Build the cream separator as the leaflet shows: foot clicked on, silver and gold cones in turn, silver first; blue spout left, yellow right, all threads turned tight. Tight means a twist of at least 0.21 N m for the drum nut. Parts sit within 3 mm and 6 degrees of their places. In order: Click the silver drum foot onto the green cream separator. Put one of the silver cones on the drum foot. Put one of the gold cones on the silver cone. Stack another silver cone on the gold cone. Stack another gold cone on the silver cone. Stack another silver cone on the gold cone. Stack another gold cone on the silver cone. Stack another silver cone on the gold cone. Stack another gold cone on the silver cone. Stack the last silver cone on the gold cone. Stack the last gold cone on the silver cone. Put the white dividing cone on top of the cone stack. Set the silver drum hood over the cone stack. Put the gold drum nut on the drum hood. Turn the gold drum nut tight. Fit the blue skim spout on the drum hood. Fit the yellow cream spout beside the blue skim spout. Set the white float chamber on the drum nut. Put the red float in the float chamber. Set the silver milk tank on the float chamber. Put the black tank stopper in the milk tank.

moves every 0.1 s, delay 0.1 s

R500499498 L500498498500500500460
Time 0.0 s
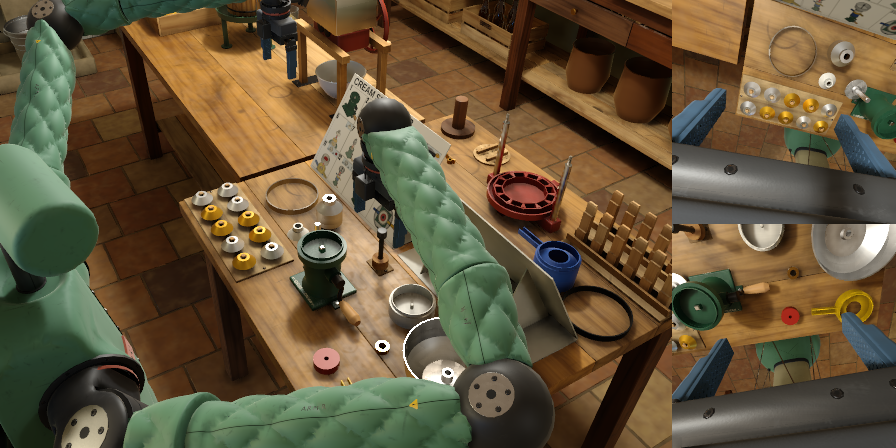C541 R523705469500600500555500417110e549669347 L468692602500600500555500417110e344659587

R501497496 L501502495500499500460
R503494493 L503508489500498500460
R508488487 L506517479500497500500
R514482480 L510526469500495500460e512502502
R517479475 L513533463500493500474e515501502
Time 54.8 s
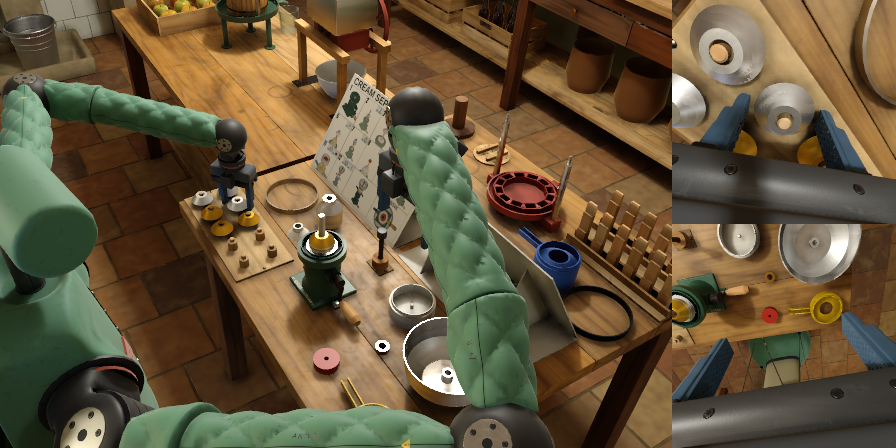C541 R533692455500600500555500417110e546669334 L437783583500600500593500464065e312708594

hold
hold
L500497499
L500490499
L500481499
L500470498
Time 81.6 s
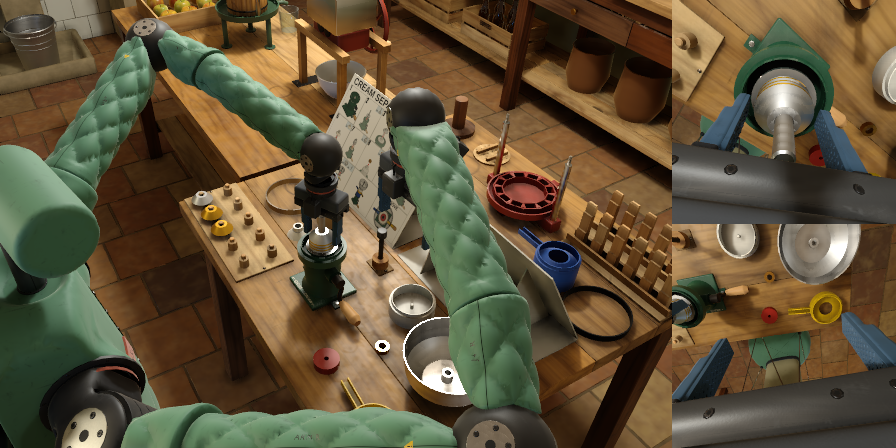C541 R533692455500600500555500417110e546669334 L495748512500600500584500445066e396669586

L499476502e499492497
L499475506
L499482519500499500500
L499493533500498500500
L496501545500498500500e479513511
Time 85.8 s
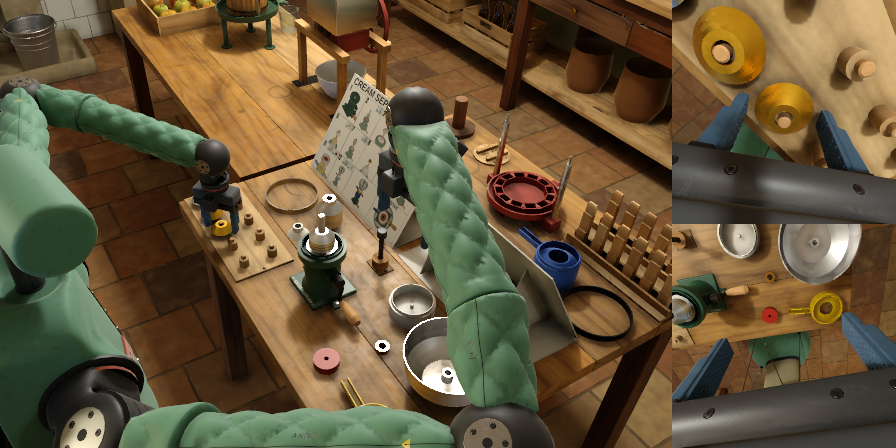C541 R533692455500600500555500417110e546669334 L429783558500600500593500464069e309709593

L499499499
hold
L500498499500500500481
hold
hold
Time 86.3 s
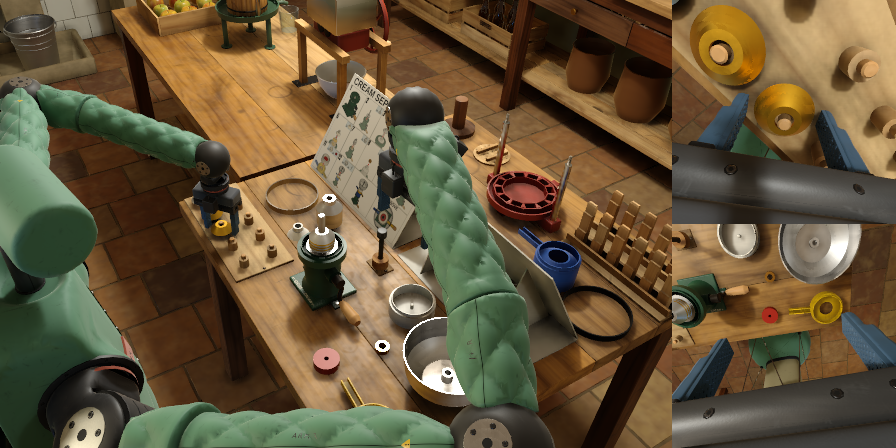C541 R533692455500600500555500417110e546669334 L429783558500600500593500464069e310710593

hold
hold
hold
L499494499e504494501
L499486499
L500475499
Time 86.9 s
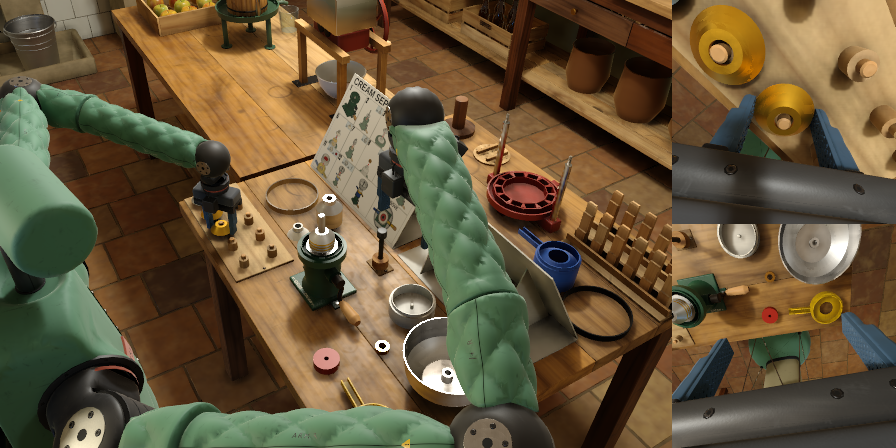C541 R533692455500600500555500417110e546669334 L429783558500600500593500464056e309709593

L501463498
L507455494500501500500
L516454487500502500500e524476506
L525458481500502501500
L531460478500503500500
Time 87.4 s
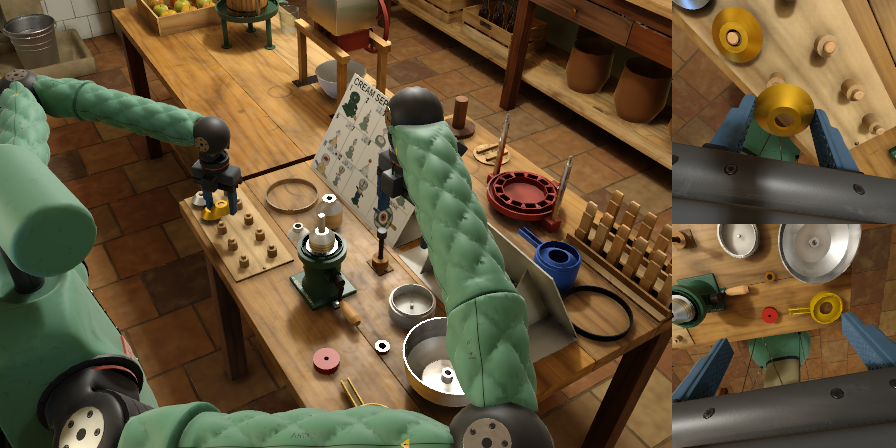C541 R533692455500600500555500417110e546669334 L433764556500600500593500463056e313703593

L533465476500503500500
L534467474500503500500e550466504
L535469473500503500500e552465501
L537470472500503499500e552468499
L538473471500504499500e554470496
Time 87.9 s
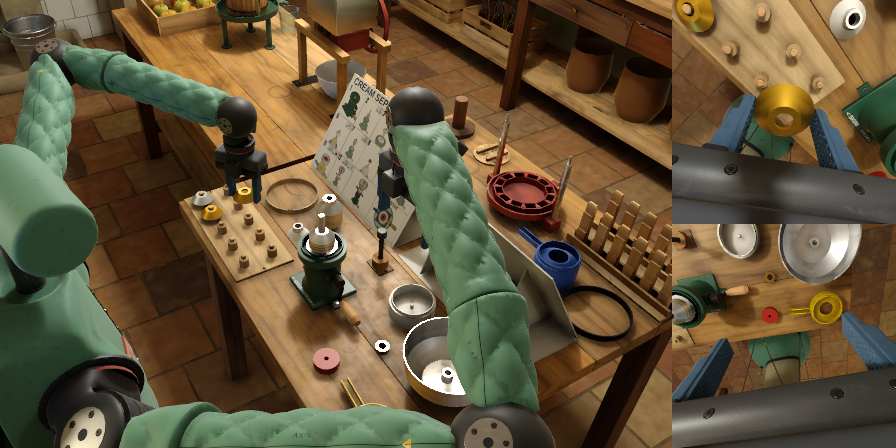C541 R533692455500600500555500417110e546669334 L451745543499600500591501458056e337684596

L539475471500504500500e555472494
L539477471500504500500e555475492
L541477470500504500500e555476490
L541479470500503499500e555478487
L540483470499503499500e552482486
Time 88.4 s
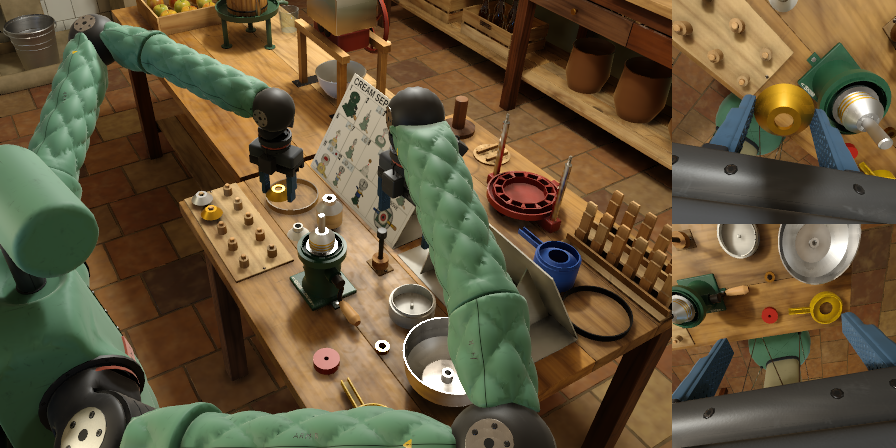C541 R533692455500600500555500417110e546669334 L473732528499600500587501451056e365668592

L539487470499504499500
L537494472500504500500
L529501478500503500500
L516507488
L505508496
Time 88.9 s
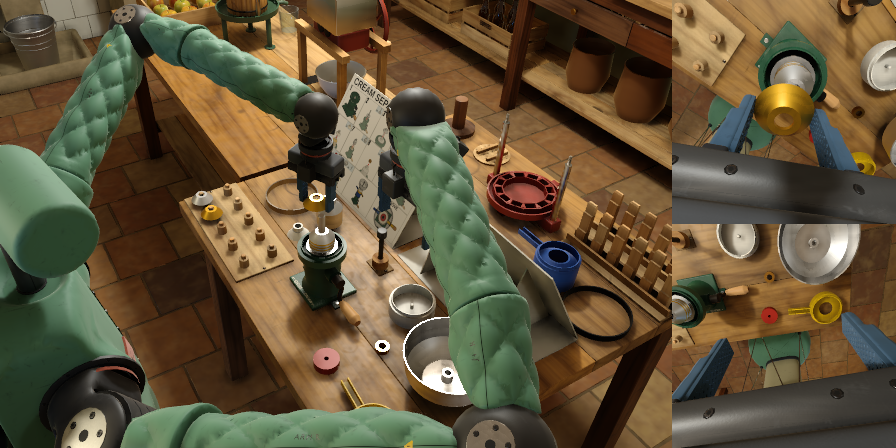C541 R533692455500600500555500417110e546669334 L494727513499600500584501446056e390661584

L500503499500500499500
hold
hold
hold
hold
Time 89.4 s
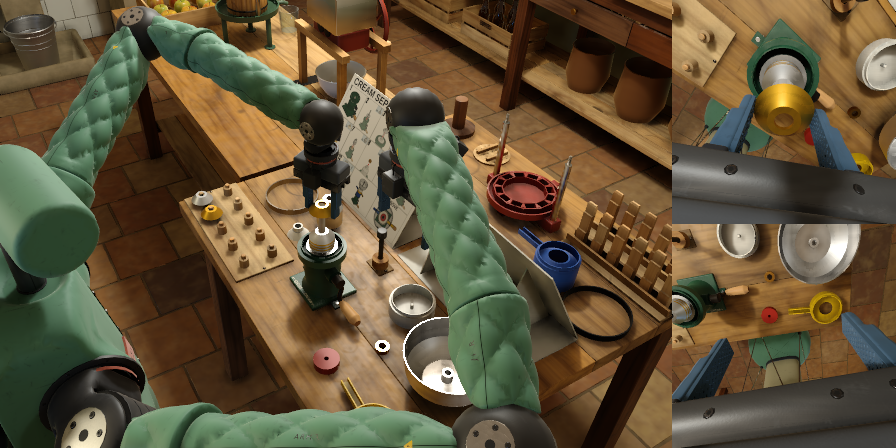C541 R533692455500600500555500417110e546669334 L495730511500600500584500446056e393662584

hold
L497499501
hold
hold
hold
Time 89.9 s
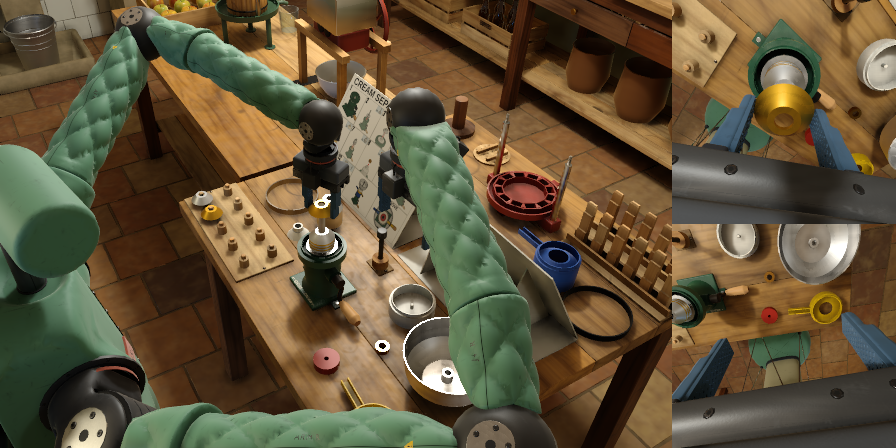C541 R533692455500600500555500417110e546669334 L495730512500600500584500446056e392662584

L499505500e505502499
L499512500
L499517499
L499522500
L499526500
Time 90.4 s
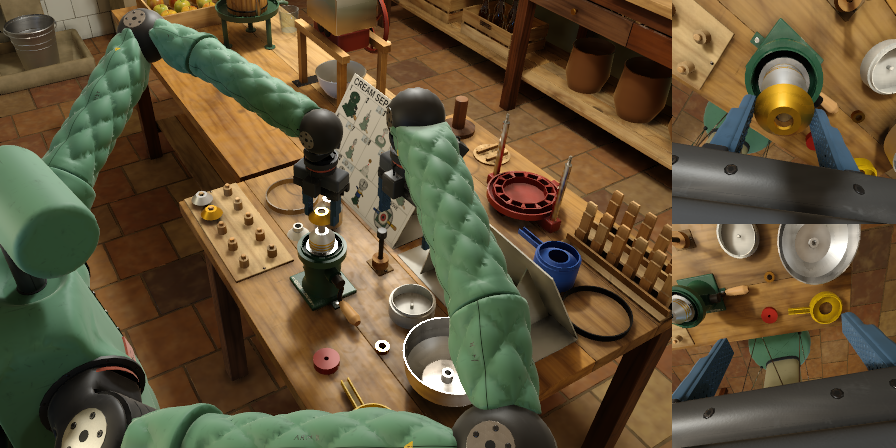C541 R533692455500600500555500417110e546669334 L495736512500600500584500446056e393663584

L499527500
L498520500e508510502
L498511500e506505500
L499504500
hold
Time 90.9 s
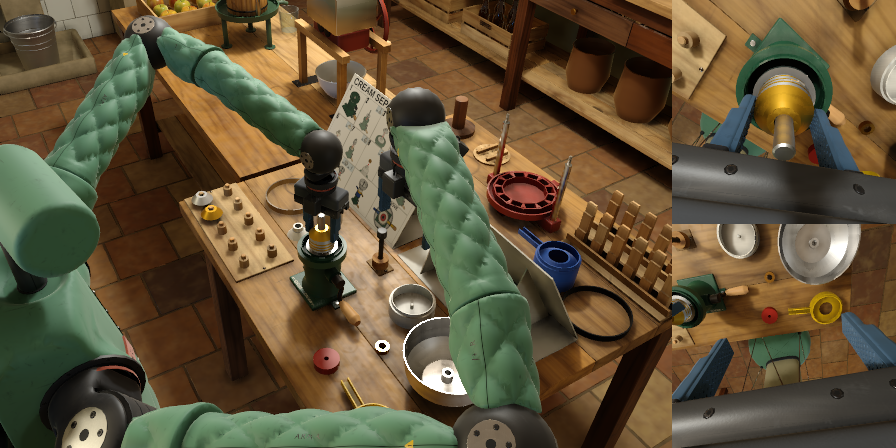C541 R533692455500600500555500417110e546669334 L495747512500600500584500446056e396668586

hold
hold
L499498500500500500510
hold
hold
hold
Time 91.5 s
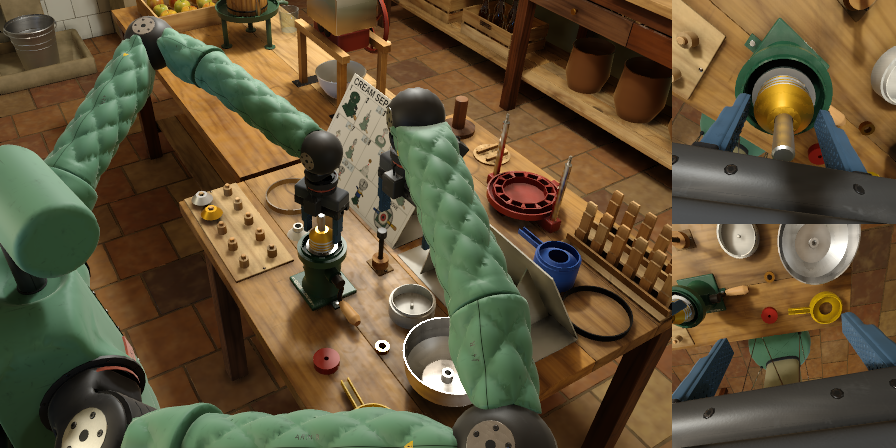C541 R533692455500600500555500417110e546669334 L495747512500600500584500446066e396668586

L498495500
L499487500
L499479501
L499475503
L499479513
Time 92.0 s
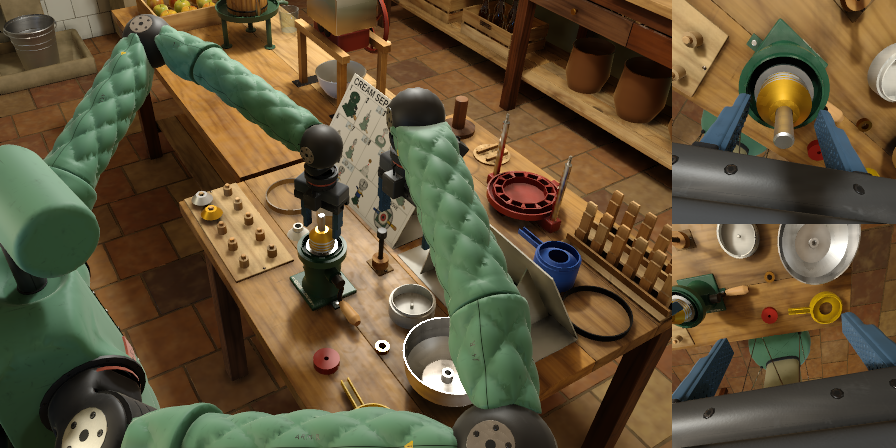C541 R533692455500600500555500417110e546669334 L495742512500600500584500446066e394666586

L498487529500499500500e485503506
L496497542e479509510
L492503550500498500500e474515513
L488507552500497500500e473518513
L485509553e470519513
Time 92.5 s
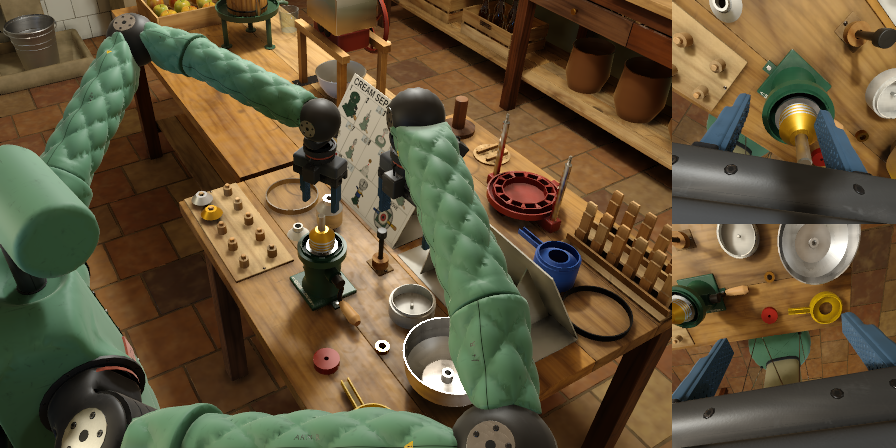C541 R533692455500600500555500417110e546669334 L494738529500600499585500447066e383668589

L482511551501498500500e470519512
L479512548501497500500e470519510
L475513546501497500503e468519509
L471514543501497500500e466520508
L467515541500497500500e463521507
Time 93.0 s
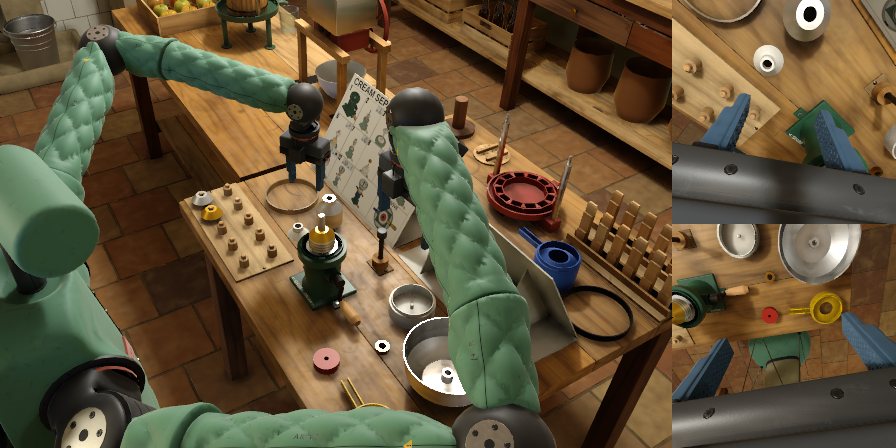C541 R533692455500600500555500417110e546669334 L483744557500600500587500451069e363678595

L464516539500497500500e462521505
L461516536e461521503
L460516530501498500500e461521501
L457516527501497500500e459522499
L454515523500497500500e456524497
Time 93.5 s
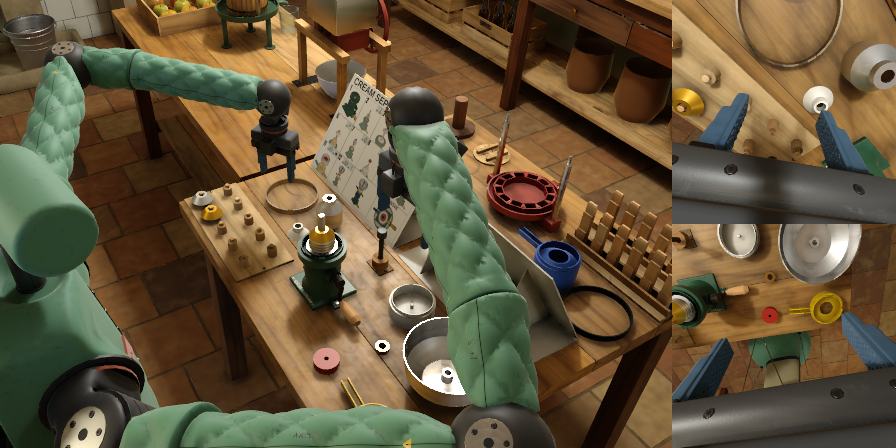C541 R533692455500600500555500417110e546669334 L463754577500600500590500456069e338690597

L453515519500497500500e456525495
L451516516e456526492
L450516513501498501500e454525489
L448515509501497501500
L449514505500497501500
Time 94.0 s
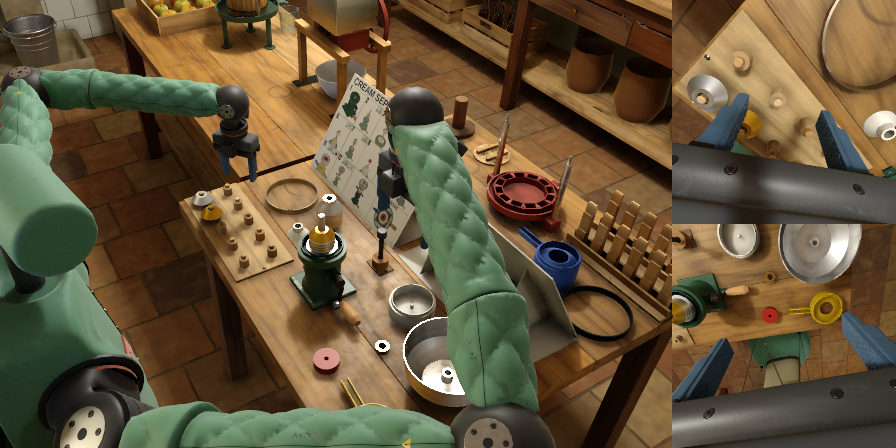C541 R533692455500600500555500417110e546669334 L437764588501600500592499460069e310705593

L449514502
L457511499500499500500
L469507498500498500500
L484504498
L494501498
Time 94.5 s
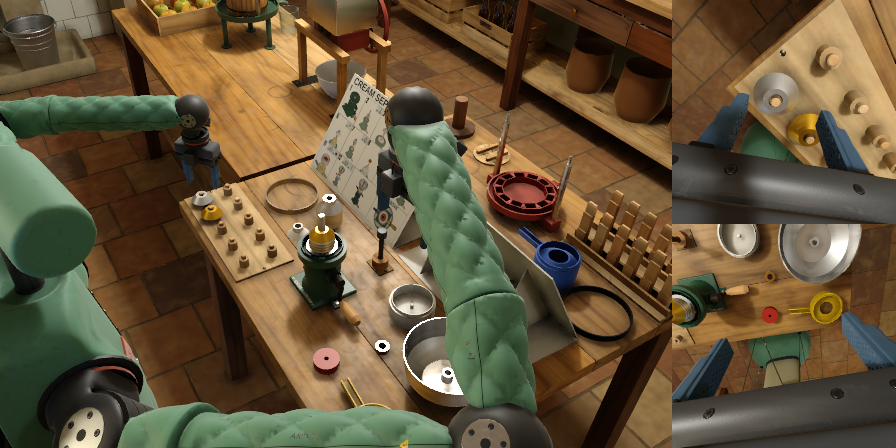C541 R532692455500600500555500417110e546669334 L413771590501600500593499464069e287720582

hold
hold
hold
hold
hold
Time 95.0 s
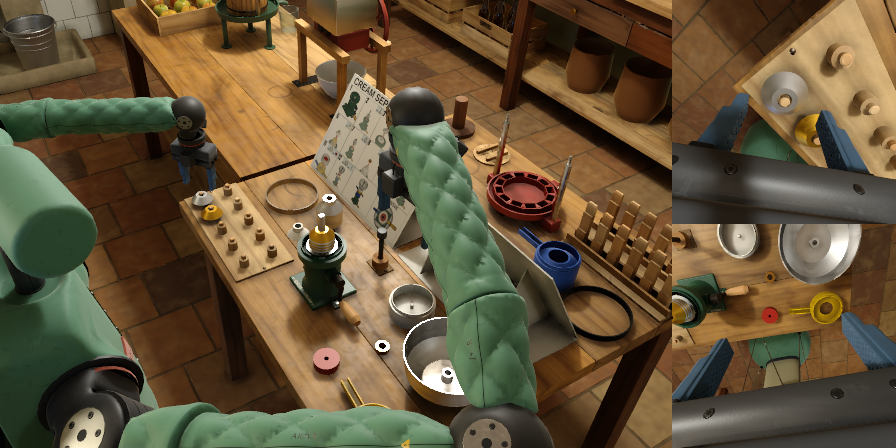C541 R533692455500600500555500417110e546669334 L411772590500600500593500464069e285721581

L501498498
hold
L500498498
hold
hold
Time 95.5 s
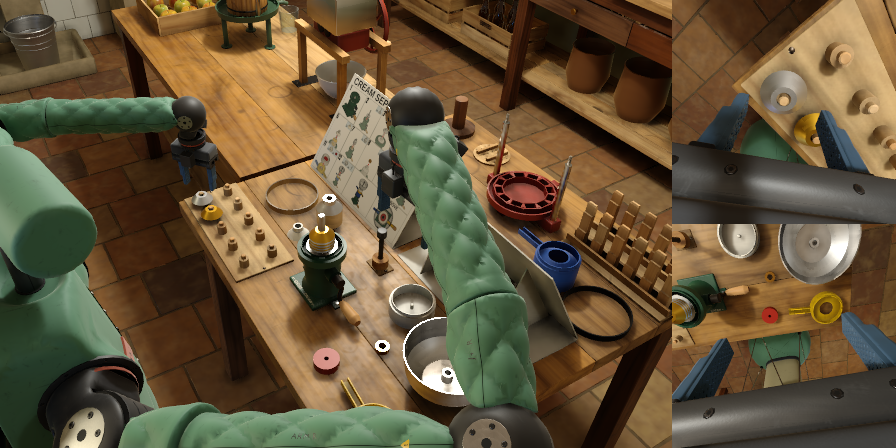C541 R533692455500600500555500417110e546669334 L412771589500600500593500464069e286721582

L500502498
L500507498
L500514498
L499520499
L499519499
L500515499
